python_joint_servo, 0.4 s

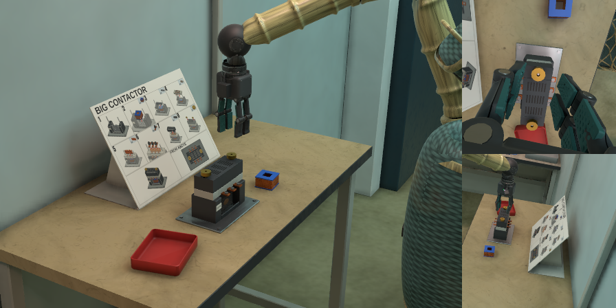R joints 159 0 29 96 -11 -66 136, 674 27 221, -1 0 -100, -97 26 1, 46. Torso joints 443. Camera -101 1670 937, 39 -83 -40, -90 -43 1
arm.servo_j([2.776, 0.003, 0.502, 1.675, -0.186, -1.154, 2.380])
arm.gripper.move(0.046)
torso.move(0.443)

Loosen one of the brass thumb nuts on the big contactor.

arm.servo_j([2.762, -0.008, 0.496, 1.694, -0.183, -1.117, 2.381])
arm.gripper.move(0.038)
